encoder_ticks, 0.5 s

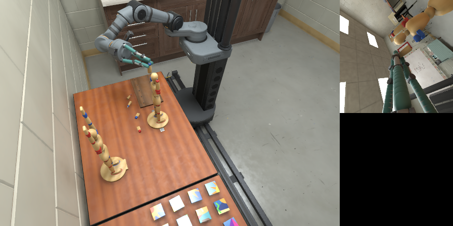R joints 18 -38 54 67 40 128 -78, 496 360 374, -53 85 5, -2 5 -100, 16. Torso joints 691. Base. Camera 666 1048 920, -23 -56 -79, -93 37 0
2253,1620,2663,2814,2508,3503,1163,16,691,0,0,2048

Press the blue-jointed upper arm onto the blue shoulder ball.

2248,1612,2663,2842,2544,3480,1158,0,691,0,0,2048
